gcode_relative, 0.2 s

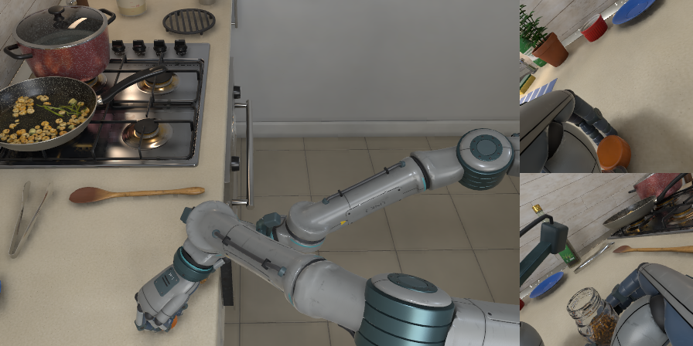R 687 313 52, 26 89 -39, 96 -28 0, 33, tips 16 16 123, 20 63 123, 5 64 124, -12 65 119, -27 63 107. L 665 420 15, 1 0 -100, -38 -92 -1, 30, tips 15 -20 121, 24 -65 123, 5 -65 123, -8 -28 64, -17 -31 56. Camera 255 702 810, 42 -59 -69, -81 -59 1

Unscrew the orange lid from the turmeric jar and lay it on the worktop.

T1 G91 G1 X0.0 Y0.0 Z0.0 A0.0 B0.0 C0.0 S18.4
T1 M100 (thumb) -0.4 -7.4 4.2
T1 M100 (index) 0.5 7.4 3.0
T1 M100 (middle) 0.1 5.9 2.1
T1 M100 (ring) -0.2 4.1 1.0
T1 M100 (little) -0.9 5.3 0.0
T2 G91 G1 X0.0 Y0.0 Z0.0 A0.0 B0.0 C0.0 S15.7
T2 M100 (thumb) -1.7 14.9 6.8
T2 M100 (index) 1.4 -9.1 3.0
T2 M100 (middle) 0.1 -7.1 3.3
